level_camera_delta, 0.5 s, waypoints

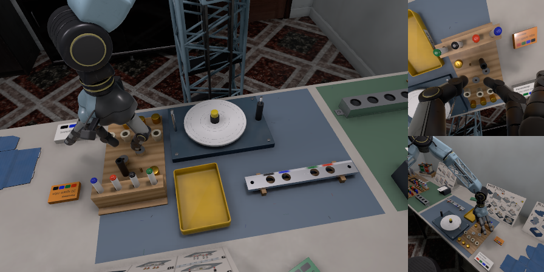R -225 494 403, -4 100 2, -98 -4 20, 33, tips 0 -29 176, 30 125 157, 0 27 178, -30 125 157. Base. Camera 620, -4 77 64, 100 6 0

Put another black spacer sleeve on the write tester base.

R473529487499500500501t500499500i500499500m500500500r500500500 B500500500
